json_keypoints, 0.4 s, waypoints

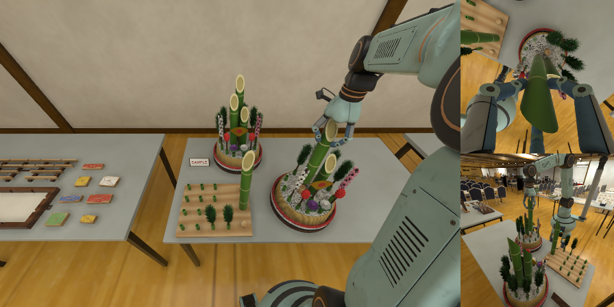R 419 -188 430, -1 1 -100, -20 -98 -1, 36, tips 0 -26 146, 23 14 146, -22 12 145. Base. Camera 49 197 817, 67 -11 -73, -16 -99 0
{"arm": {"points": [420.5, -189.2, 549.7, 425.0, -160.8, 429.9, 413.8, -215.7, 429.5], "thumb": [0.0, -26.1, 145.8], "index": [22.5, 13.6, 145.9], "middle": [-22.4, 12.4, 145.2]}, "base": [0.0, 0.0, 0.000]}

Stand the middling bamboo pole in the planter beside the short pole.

{"arm": {"points": [416.8, -196.6, 504.4, 423.2, -177.5, 384.3, 407.8, -215.9, 384.5], "thumb": [0.0, -12.3, 139.9], "index": [3.5, 2.1, 136.3], "middle": [-5.4, 4.4, 138.2]}}
